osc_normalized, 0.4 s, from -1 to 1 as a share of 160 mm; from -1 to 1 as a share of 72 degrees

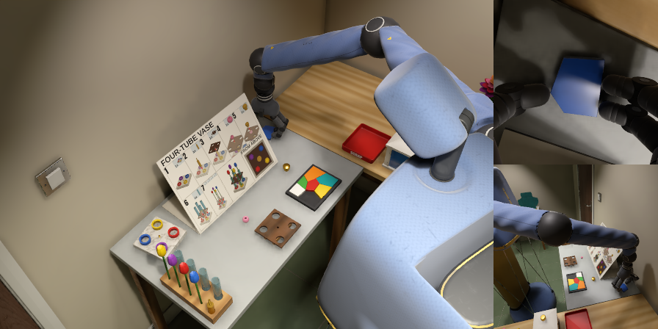R 944 -199 13, 0 0 -100, -79 -62 0, 52, tips 0 -38 162, 15 36 163, -15 36 163. Base. Camera -281 578 1460, 58 -32 -75, -53 -84 -5

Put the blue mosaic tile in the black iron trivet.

[-0.001, -0.002, -0.012, 0.000, 0.000, 0.000, 0.34, 0.000, 0.015, -0.009, 0.000, -0.020, -0.014, 0.000, -0.014, -0.008, 0.000, 0.000, 0.000]
